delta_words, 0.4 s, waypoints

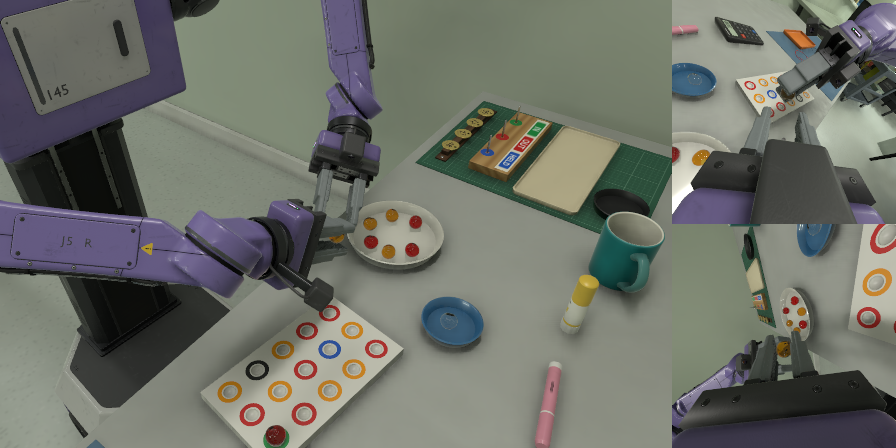R 2 478 532, 60 47 64, -29 88 -37, 22. L -1 489 587, -14 38 -91, -95 -32 1, 37. Camera 612, 0 65 76, 100 0 0

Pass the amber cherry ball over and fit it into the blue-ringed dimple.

R left 10 down 20 near 50 tipnear 30 ccw 8 tipright 21 close 9 L right 12 up 46 away 84 tipaway 0 open 43
